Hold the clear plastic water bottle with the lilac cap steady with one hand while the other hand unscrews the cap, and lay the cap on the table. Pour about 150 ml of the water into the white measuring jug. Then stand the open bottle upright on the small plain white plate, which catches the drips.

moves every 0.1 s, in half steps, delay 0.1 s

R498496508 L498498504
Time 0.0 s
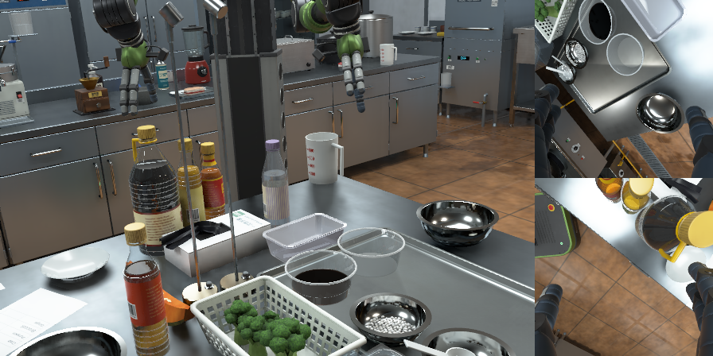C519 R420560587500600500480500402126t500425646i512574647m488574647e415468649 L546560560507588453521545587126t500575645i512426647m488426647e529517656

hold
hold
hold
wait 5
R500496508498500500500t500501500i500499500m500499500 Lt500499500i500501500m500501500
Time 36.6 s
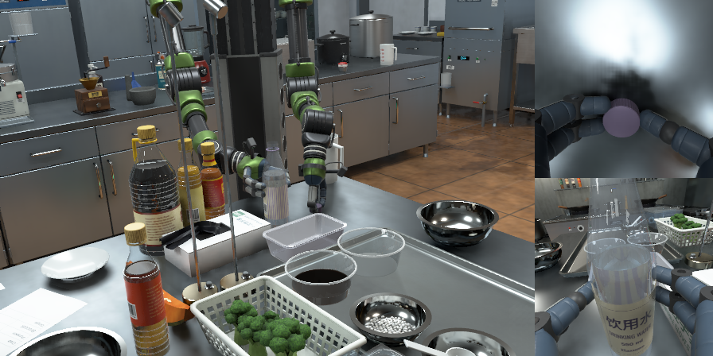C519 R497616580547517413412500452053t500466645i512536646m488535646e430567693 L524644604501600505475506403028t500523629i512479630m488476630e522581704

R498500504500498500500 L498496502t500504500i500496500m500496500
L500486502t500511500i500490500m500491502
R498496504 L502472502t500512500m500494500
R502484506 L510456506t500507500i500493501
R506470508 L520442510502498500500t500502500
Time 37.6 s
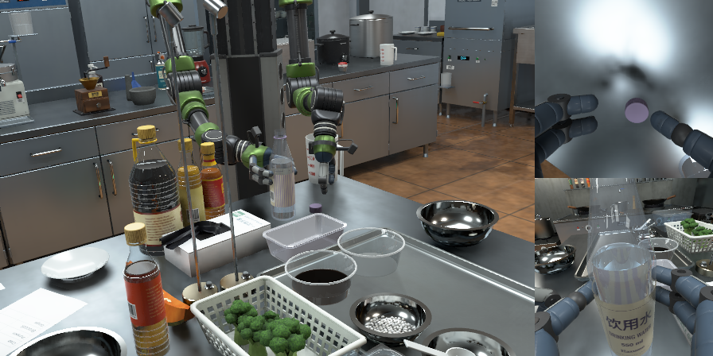C519 R504607586554517417416499446053t500466645i512536646m488535646e429571700 L534626610500600507481506402048t500533629i512468631m488468630e523581708

R581458601500468500500 L581406569504486500500
R577468613500464500500 L579408575504486500500
R569478621500460500500 L577410579504486500500
R541494614496456500500 L577412583504486500500
R517506602492454500500 L577414587502484498500
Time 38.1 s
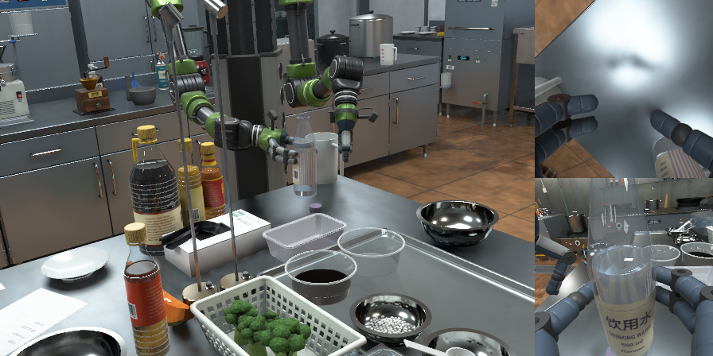C519 R518602606571517432431499428053t500466645i512536646m488535646e429574708 L549609623498600508490508401048t500533629i512468631m488468630e524582712

R501512584484454504500 L575418591502484498500
R501512572476458506500 L573422595500484496500
R509508566470462510500i500467490m500468490 L573426601500486496500
R517504566466466514500 L573430603498486496500
R523502566462468516500 L567436601498486498500
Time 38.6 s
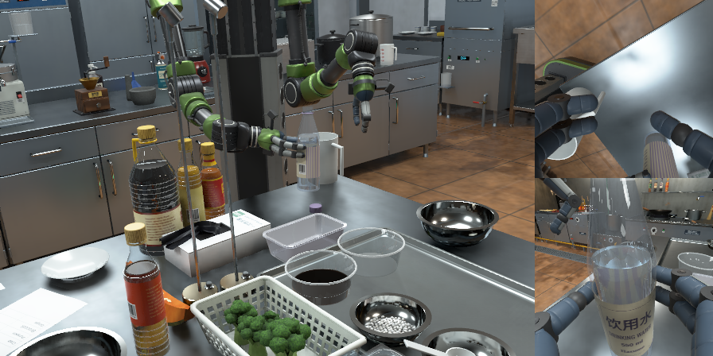C519 R521604621586513451453485413053t500466645i512536646m488535646e428575710 L564594640499600507500507400048t500533629i512468631m488468630e524582716

R526502562458472516500 L561444596498486498500
R524504558456476516500 L551452584498488498500
R522504550454480514500 L541460570498490498500
R516506544452484514500 L532468552500492498500
R514506538450488514500 L524474536
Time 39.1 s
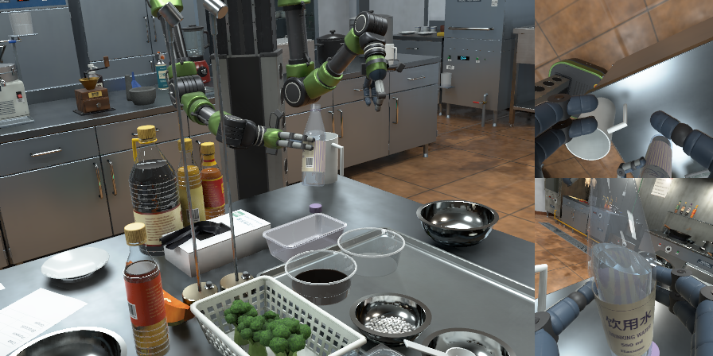C519 R525605631591510461468459415053t500466645i512536646m488535646e428576712 L573586655499600505507505400048t500533629i512468631m488468630e524582717

R512508534450490516500 L514484524
R510504528452492516500
R508504528454492516500 L502496508
R508502526458492516500
R508502524464494516500
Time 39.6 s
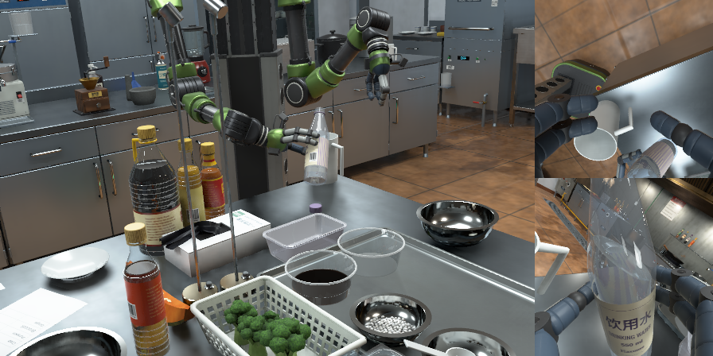C519 R528607637593508464479432430053t500466645i512536646m488535646e428578717 L576584658499600506509506401048t500533629i512468631m488468630e525582717

R510500524470494514500
R510500522476494512500
R508498518480496510500
hold
R502496508492498504500
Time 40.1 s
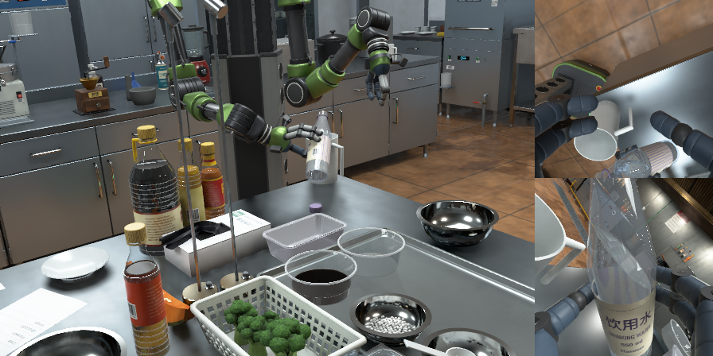C519 R530608641594510466488419443053t500466645i512536646m488535646e427579721 L576584658499600506509506401048t500533629i512468631m488468630e525582717

hold
hold
hold
hold
hold
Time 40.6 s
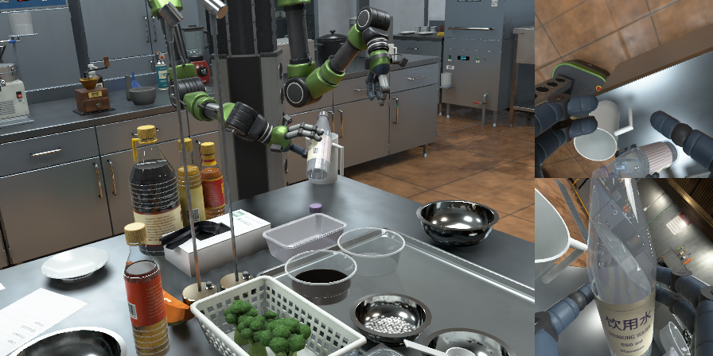C519 R530608641594510467489418444053t500466645i512536646m488535646e427579721 L576584658499600506509506401048t500533629i512468631m488468630e525582717

hold
L498496504
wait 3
R492496500486500502500
R486494496476500504500
R486492492466500506500
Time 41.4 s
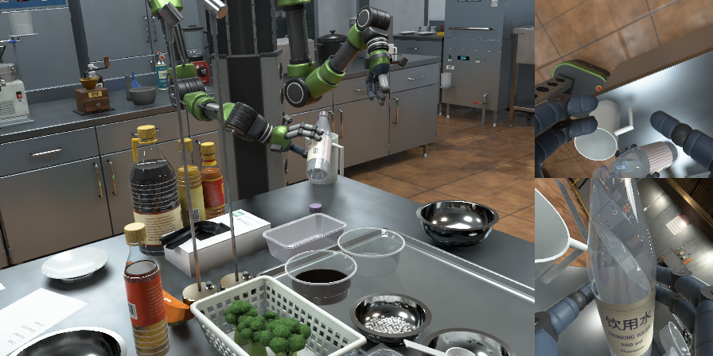C519 R530607641594510467489417445053t500466645i512536646m488535646e427579721 L576584658499600506509506401048t500533629i512468631m488468630e525582717

R488490492462500508500
R492488492460500508500
R496486494458500508500
R498484494458500508500
R498482496460500508500t500540483i500468491m500468491
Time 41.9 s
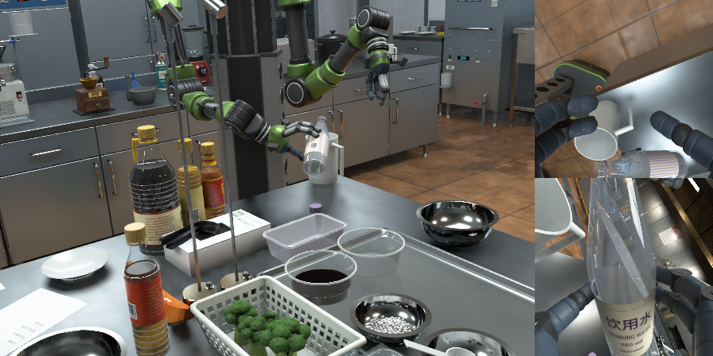C519 R528606639594506465493406465053t500466645i512536646m488535646e426579723 L576584658499600506509506401048t500533629i512468631m488468630e525582717

R498480498462500508500
R498480500464500506500
R498482502468500506500
R498482504472500504500
hold
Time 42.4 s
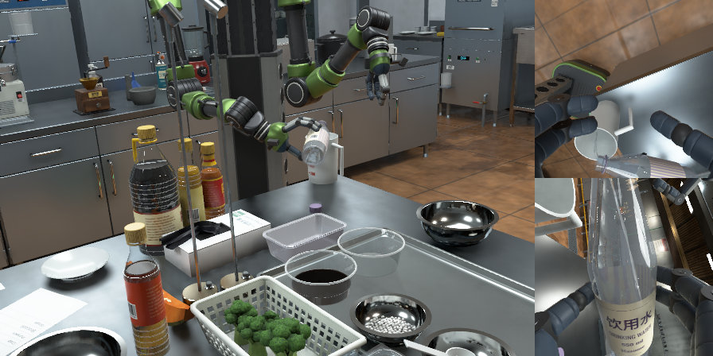C519 R528603638593502465498400491053t500466645i512536646m488535646e424580726 L576584658499600506509506401048t500533629i512468631m488468630e525582717

hold
hold
hold
hold
hold
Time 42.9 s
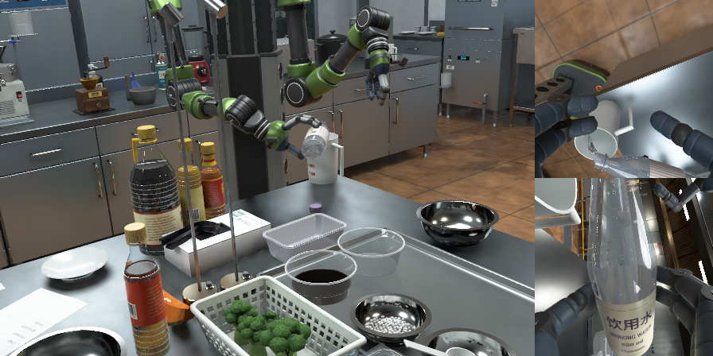C519 R528602638593500464499400496053t500466645i512536646m488536646e424580727 L576584658499600506509506401048t500533629i512468631m488468630e525582717

hold
hold
hold
hold
hold
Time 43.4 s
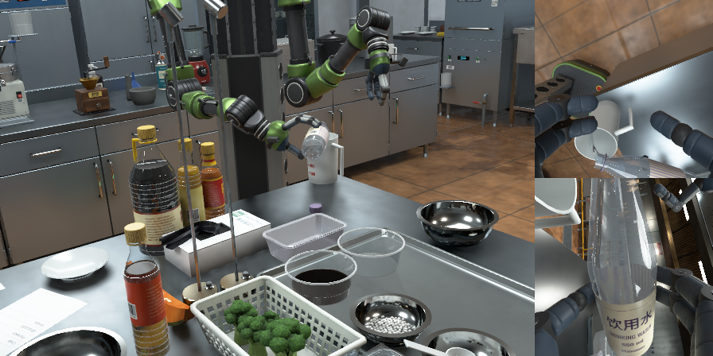C519 R528602638593500464499400496053t500466644i512536646m488536646e424580727 L576584658499600506509506401048t500533629i512468631m488468630e525582717

hold
hold
hold
hold
hold
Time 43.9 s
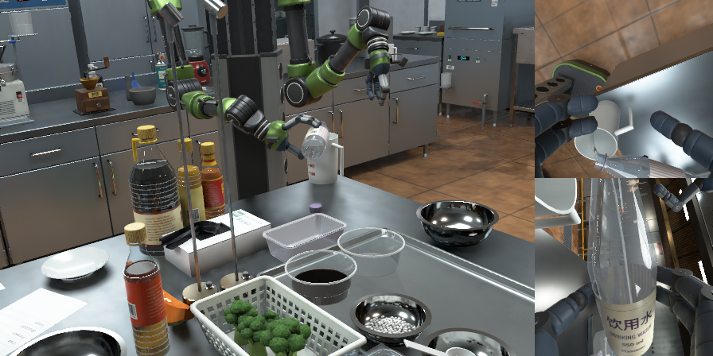C519 R528602638593500464499400496053t500466644i512536646m488536646e424580727 L576584658499600506509506401048t500533629i512468631m488468630e525582717

hold
hold
hold
hold
hold
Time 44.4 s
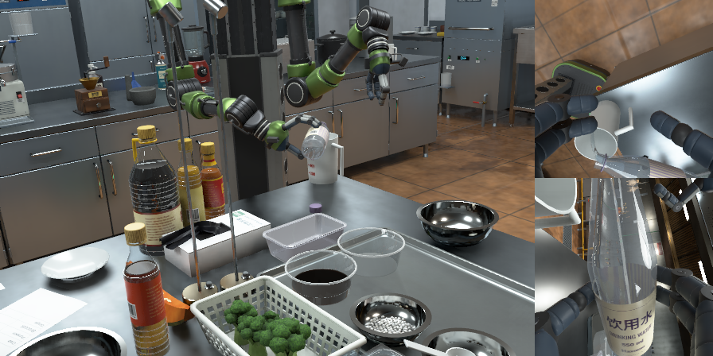C519 R528602638593500464499400496053t500466644i512536646m488536646e424580727 L576584658499600506509506401048t500533629i512468631m488468630e525582717

hold
hold
hold
R498502502508500498500
R498508502518500496500
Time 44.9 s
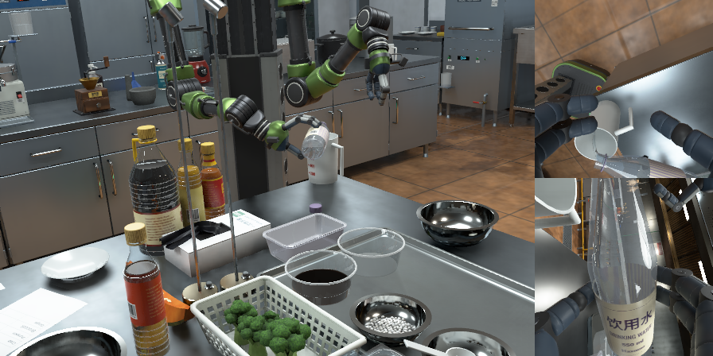C519 R528602638593500464499400496053t500466644i512536646m488536646e424580727 L576584658499600506509506401048t500533629i512468631m488468630e525582717

R498512502530500494500
R498516502536500494500
R500516504542500492500
R500514508542500492500
R502512512544500490500
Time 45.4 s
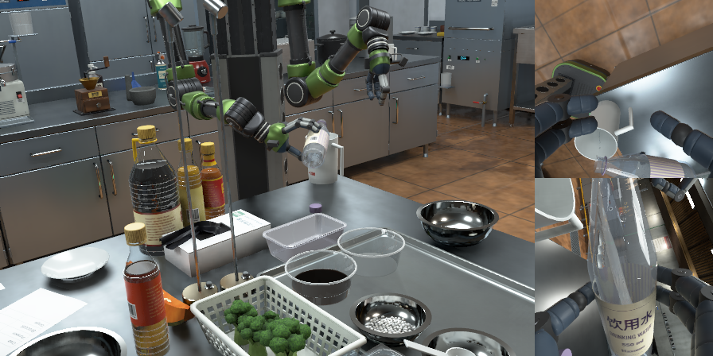C519 R528605638593504465496402479053t500466644i512536646m488536646e425580725 L576584658499600506509506401048t500533629i512468631m488468630e525582717

R500510514544500490500
R502504516544500490500
R498500516544500490500
R478494506542502486500
R456490492542504482500
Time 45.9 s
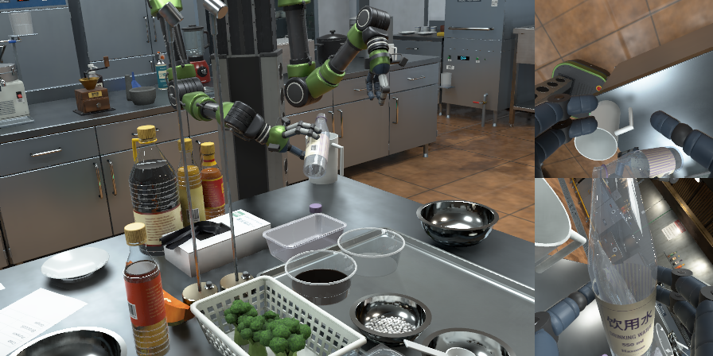C519 R528607640594508466490413451053t500466644i512536646m488536646e426579722 L576584658499600506509506401048t500533629i512468631m488468630e525582717

R432486479542508480500
R420482471542512478500
R412480467542516476500
R408478463542518476500
R404478461544520476500
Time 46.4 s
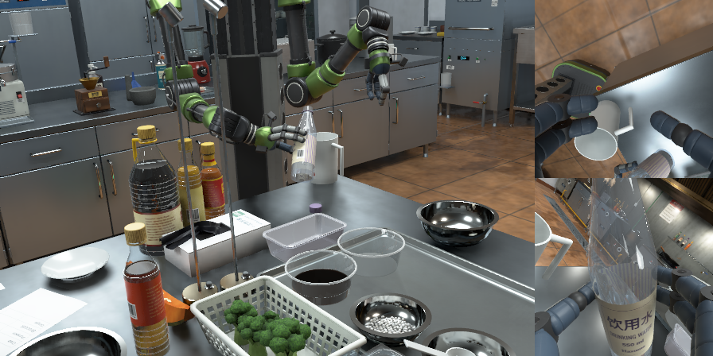C519 R517605637593507463477433430053t500467644i512536646m488536646e423579722 L576584658499600506509506401048t500533629i512468631m488468630e525582717

R400478459544520476500
R394478457544522478500
R390478457542522480500
R390478457538522482500
R394480461534522484500
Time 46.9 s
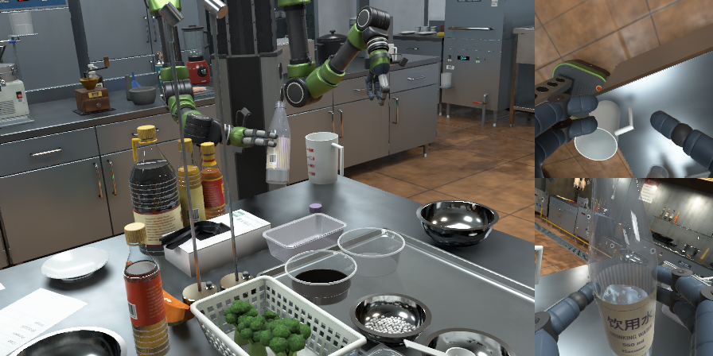C519 R496601627587507451457463418053t500467644i512537646m488536646e418580723 L576584658499600506509506401048t500533629i512468631m488468630e525582717

R408484467528520486500
R426486475520516490500
R450490484512512494500
hold
hold
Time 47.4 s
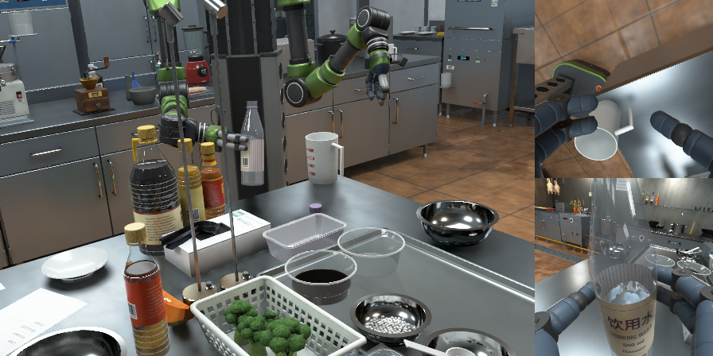C519 R481598622582509443446480419053t500467644i512537646m488536646e415580724 L576584658499600506509506401048t500533629i512468631m488468630e525582717

hold
hold
hold
hold
hold
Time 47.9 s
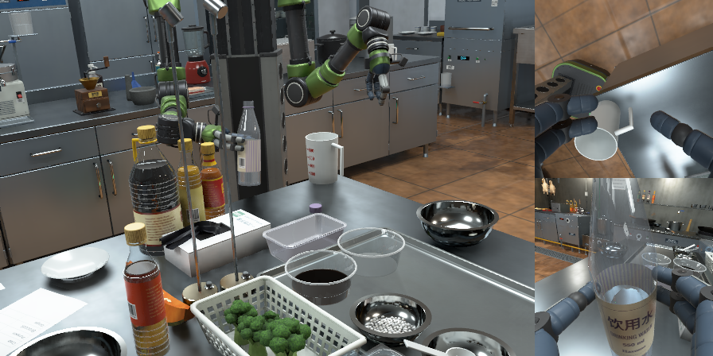C519 R480598621581509442445480419053t500467644i512537646m488536646e415580724 L576584658499600506509506401048t500533629i512468631m488468630e525582717

hold
hold
hold
R480494496504504498500
R458492488510508496500
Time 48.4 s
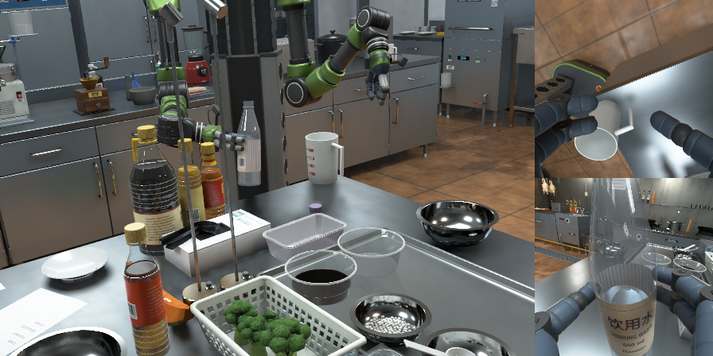C519 R480598621581509442445480419053t500467644i512537646m488536646e415580724 L576584658499600506509506401048t500533629i512468631m488468630e525582717

R430486475516514494500
R406482467518520492500
R386478459518524492500
R370476455518528492500
R362472453516530492500
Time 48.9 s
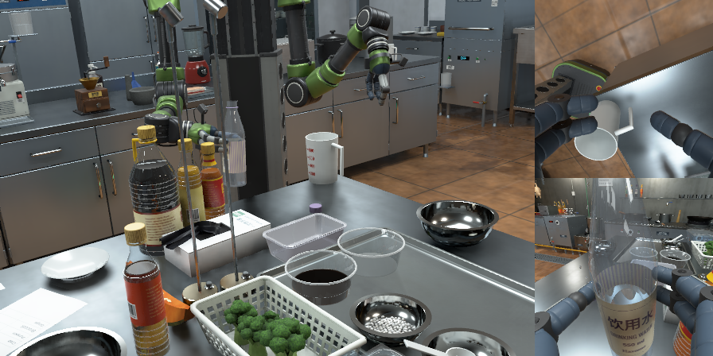C519 R468596616576512436437489423053t500467644i512537646m488536646e413580724 L576584658499600506509506401048t500533629i512468631m488468630e525582717

R358470453514532494500
R356470451510532496500
R356470449508532496500
R358468447506532498500
R360468445504534498500
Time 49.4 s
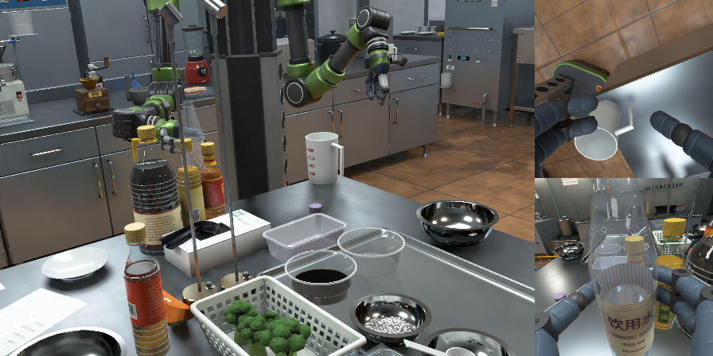C519 R441592606563516424423499436053t500467644i512537646m488536646e409580722 L576584658499600506509506401048t500533629i512468631m488468630e525582717

R362466441502534500500
R364466437500534500500
R371464429498534502500
R375464421498536502500
R383462409498536502500
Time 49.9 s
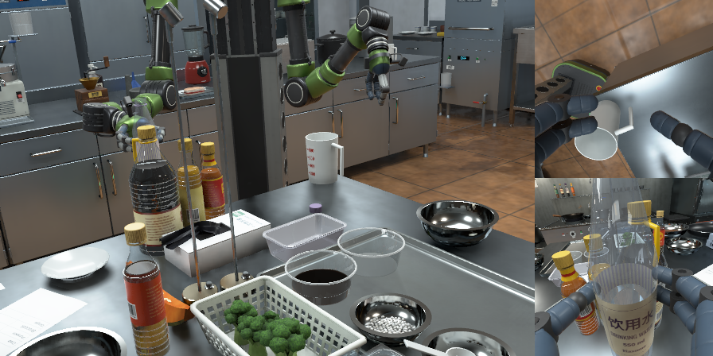C519 R415586594546517413411500454053t500467644i512537646m488536646e404578716 L576584658499600506509506401048t500533629i512468631m488468630e525582717

R391462399498536502500
R403462389498534500500
R415464381500534500500
R429464371500532498500
R443464366500532498500
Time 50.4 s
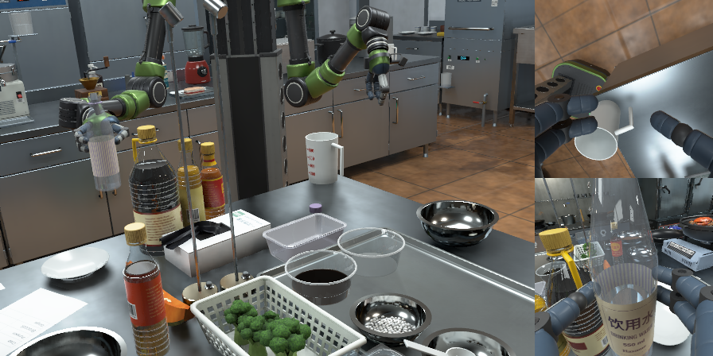C519 R394580575525516405403499475053t500467644i512537646m488536646e397572703 L575583658499600506509506401048t500533629i512468631m488468630e525582717

R455464368500530500500
R465466376500528500500
R473470394500526500500
R479474412500522500500
R487480434500518502500
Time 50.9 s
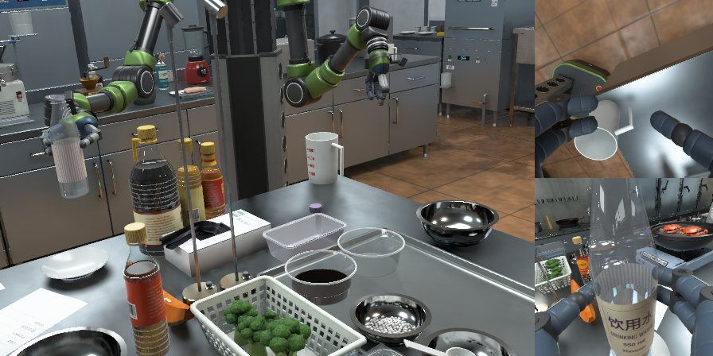C519 R384574550507516402400500493053t500467644i512537646m488536646e392560685 L576584658499600506509506401048t500533629i512468631m488468630e525582717

R490484454500514502500
R494488474
R498492488
hold
hold
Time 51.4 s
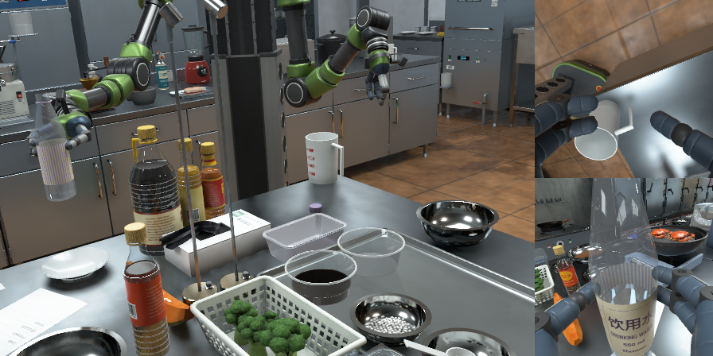C519 R381571540498516401400499502053t500467644i512537646m488536646e392554678 L576584658499600506509506401048t500533629i512468631m488468630e525582717

hold
L500500502
R500504504e500504496 L500506502e500508500
R500516504e500516496 L500518502e500520500
R500534504e500532496 L500536502e500536500
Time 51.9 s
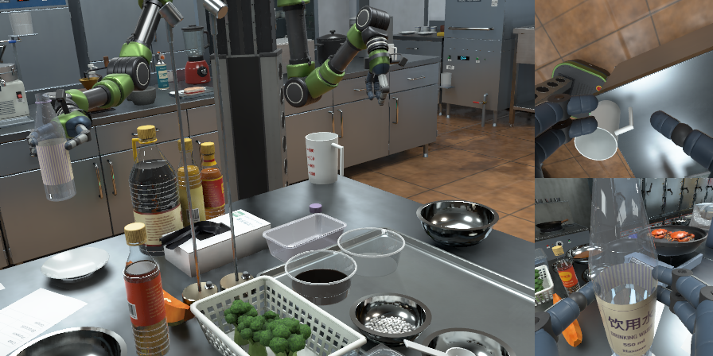C519 R381572540498516401400499502053t500467644i512537646m488536646e392555678 L576584658500600506509506401048t500533629i512468631m488468630e525582717

R500550504e498544496 L500552502e496548502
R500562502e498550496 L500564502e494556506
R500562502500500500500e498552496 L500564504e494558504
R500560502e498554496 L500562504e496558502
R500556504e500556496 L500558504e498558500
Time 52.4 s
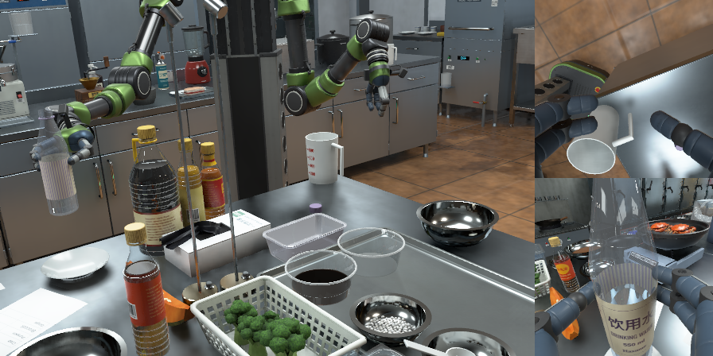C519 R381581540498516401400499502053t500467644i512537646m488536646e392562678 L576593658499600506509506401048t500533629i512468631m488468630e524590717

R500556504e500556496 L500558502e500558500
R500554504e500556496 L500558502e500558500
R500554502e500556496 L500558502e500558500
R500556502e500556496 L500558502e500560500
R500556502e500556496 L500558502e500560498
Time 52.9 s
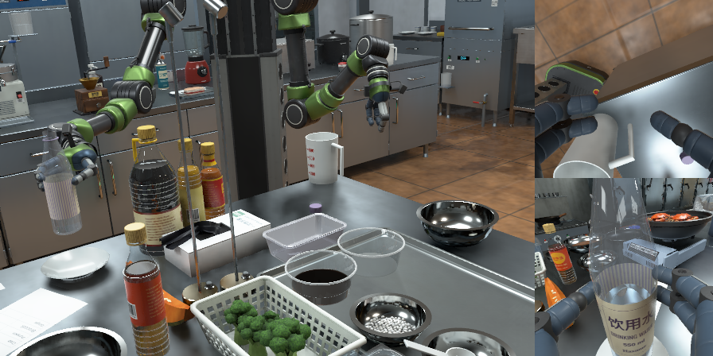C519 R381592540498516401400499502053t500467644i512537646m488536646e392573677 L575604658499600506509506401048t500533629i512468631m488468630e524601718

R502554504e500558498 L500556502e502560498
R502554504e500556498 L500556502e502560498
R500548504e500558498 L500550502e504558496
R500536504e500552498 L500538502e508554492
R500520502e500534498 L500522502e508536494
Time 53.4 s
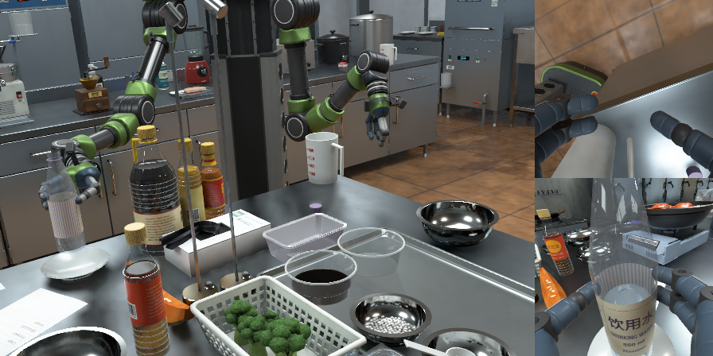C519 R381603540498516401400499502053t500467644i512537646m488536646e392584678 L575615658499600506509506401048t500533629i512468631m488468630e524612718

hold
hold
hold
R500500504
R502508504
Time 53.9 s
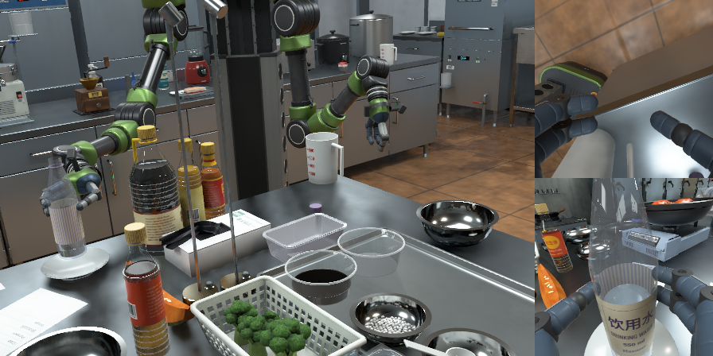C519 R381606540498516401400499502053t500467644i512537646m488536646e392589678 L575618658500600506509506401048t500533629i512468631m488468630e525617717

R504518502
R506528502
R506534502500500500500
R504534504
R502530504
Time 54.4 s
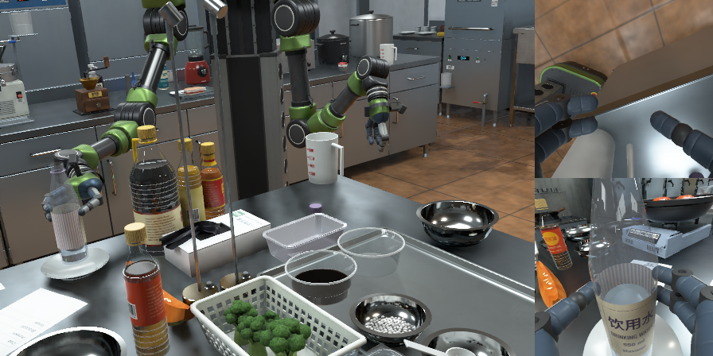C519 R382611540498517401400499502053t500467644i512537646m488536646e392588677 L575618658499600506509506401048t500533629i512468631m488468630e525617717

R500522504
R500516502
R500508502
hold
hold
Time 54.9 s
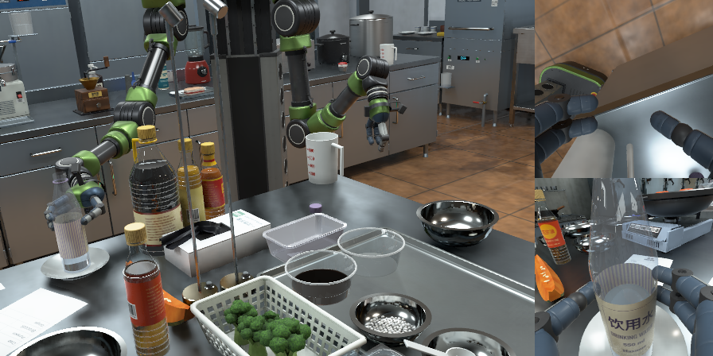C519 R382615540498517401400499502053t500467644i512537646m488536646e392587676 L575618658499600506509506401048t500533629i512468631m488468630e525617717

hold
Rt500530490i500474494m500474494 L500500502
R500500502t500510498i500491499m500491499
Rt500499500i500501500m500501500
R500500502502498500500t500498500i500502500m500502500
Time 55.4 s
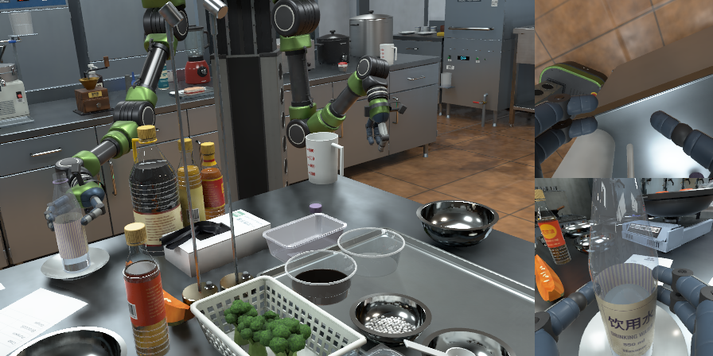C519 R382615540498516401400499502054t500467644i512538647m488537647e392587676 L575618658499600506509506401048t500533629i512468631m488468630e525617717

Rt500498500i500502500m500502500
Rt500497500i500503500m500503500
Rt500486501i500511500m500511500
R500498504t500475500i500521499m500521499
R500496514t500480501i500516500m500516500
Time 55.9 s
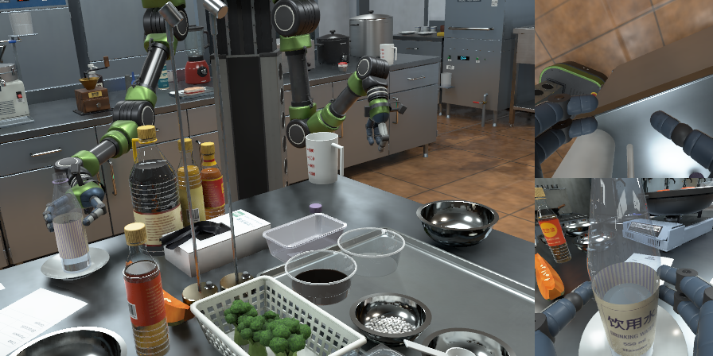C519 R382615540499517402400499501073t500456645i512547647m488546647e392587676 L575618658499600506509506401048t500533629i512468631m488468630e525617717

R500494526498502500500t500489500i500508500m500509500
R500490544t500498500m500501500
R502486560i500499500
R501482580
R503478592
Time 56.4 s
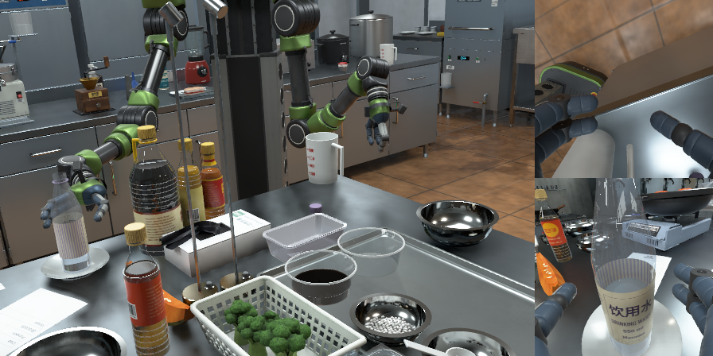C519 R382614545498517401400499502101t500441645i512559647m488558647e393593682 L576618658499600506509506401048t500533629i512468631m488468630e525617717

R503478594
R501480588
R499484572
R502488556
R502492534
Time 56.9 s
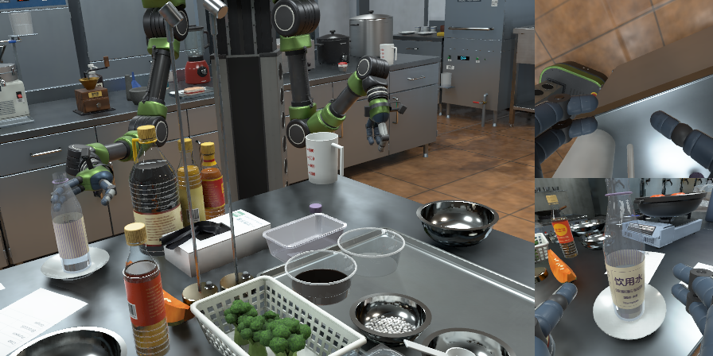C519 R383611561498517401400499502100t500441645i512558647m488558647e397604697 L576618658499600506509506401048t500533629i512468631m488468630e525617717

hold
R500496508
hold
hold
hold
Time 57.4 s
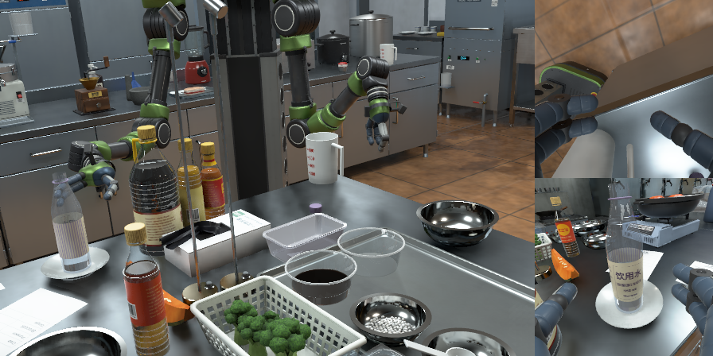C519 R383610565498517401400499502100t500441645i512558647m488558647e398606701 L576618658499600506509506401048t500533629i512468631m488468630e525617717

hold
hold
hold
hold
hold
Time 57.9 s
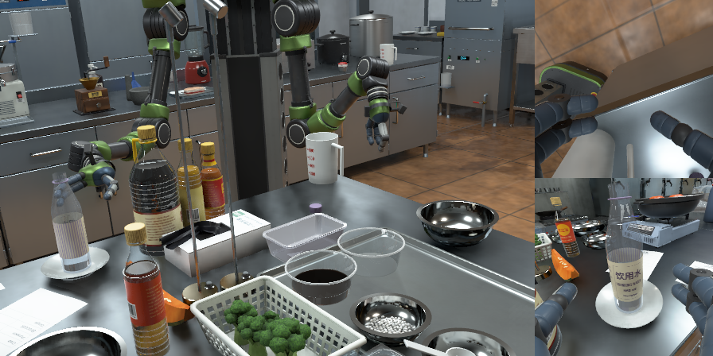C519 R383610565498517401400499502100t500441645i512558647m488558647e398606701 L576618658499600506509506401048t500533629i512468631m488468630e525617717

hold
hold
hold
hold
hold
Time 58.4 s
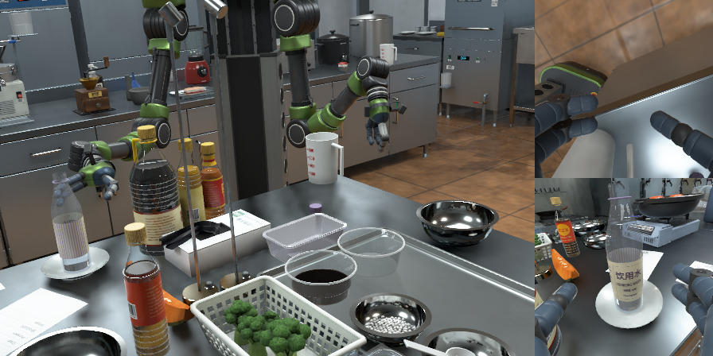C519 R383610565498517401400499502100t500441645i512558647m488558647e398606701 L576618658499600506509506401048t500533629i512468631m488468630e525617717

hold
hold
hold
hold
hold
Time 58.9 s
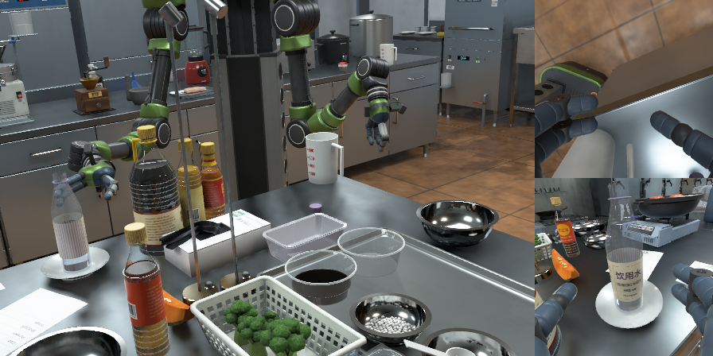C519 R383610565498517401400499502100t500441645i512558647m488558647e398606701 L576618658499600506509506401048t500533629i512468631m488468630e525617717

done
